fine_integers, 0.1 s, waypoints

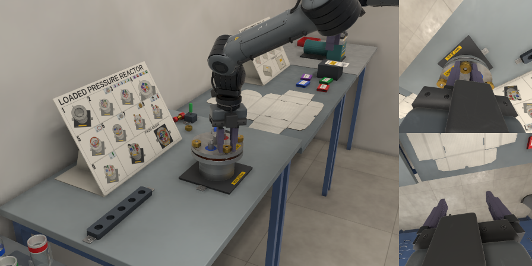R 200 -269 1099, 0 0 -100, 0 -100 0, 94. L 321 444 946, 0 0 -100, 79 61 0, 26. Base. Camera -114 1453 1510, 41 -80 -43, -89 -46 1
19994,-26928,109912,-31410,2,1,9400,32080,44438,94636,-13889,-28177,-41,2635,0,0,0

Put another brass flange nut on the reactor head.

20022,-26979,109977,-31415,3,0,9400,32017,44424,94441,-18212,-25592,-13,3635,-77,-20,1
